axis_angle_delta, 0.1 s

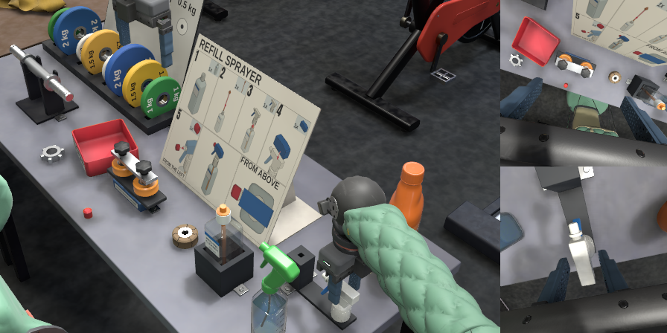R 597 -314 80, -1 0 -100, 99 -14 -1, 41. L 610 199 360, 0 0 -100, 0 -100 0, 110. Camera -117 -721 1028, 57 51 -64, 67 -74 1

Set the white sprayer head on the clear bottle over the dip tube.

right position: 0.0 0.0 0.0; gripper: 0.1
left position: 0.0 0.0 0.0; rotation: -0.67 -0.74 0.06 0.1
